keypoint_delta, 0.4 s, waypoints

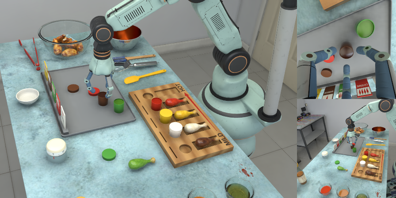R -120 802 1090, 1 100 0, -44 0 -90, 54, tips 0 -35 146, 31 17 147, -30 18 147. Base. Camera 871, 4 61 79, 100 -7 0

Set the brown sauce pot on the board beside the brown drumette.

R500527501496499489506499510t500506500i493497500m506496500 B501500500
